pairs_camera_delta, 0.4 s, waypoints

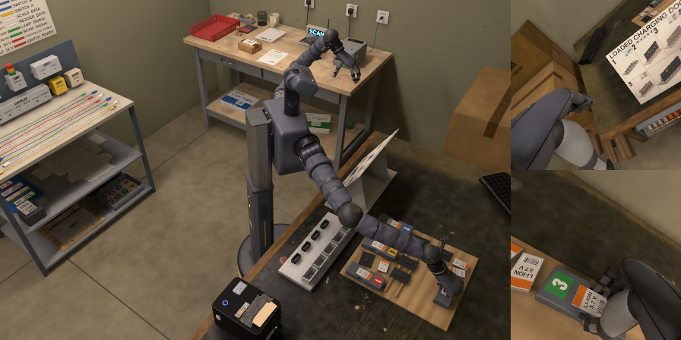R 748 464 1663, 12 65 75, 79 40 -47, 25, tips 14 19 124, 15 72 125, 7 45 63, -10 42 56, -22 41 51. L 458 -470 2187, 4 75 66, -82 -35 45, 96, tips 15 12 123, 21 -106 124, 4 -106 125, -13 -107 122, -28 -104 102. Base. Camera 2362, -4 -75 -66

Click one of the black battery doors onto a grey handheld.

R: position x=-3 y=-73 z=-65 rotation rx=-0.5 ry=+0.0 rz=+0.0 grip=+3 thumb thumb_x=+1 thumb_y=-1 thumb_z=+0 index index_x=+0 index_y=+4 index_z=+0 middle middle_x=-1 middle_y=-2 middle_z=+11 ring ring_x=+0 ring_y=-2 ring_z=+8 little little_x=+0 little_y=-2 little_z=+8 | L: position x=+0 y=+0 z=+0 | base forward=+0 left=+0 turn_left=+0.0
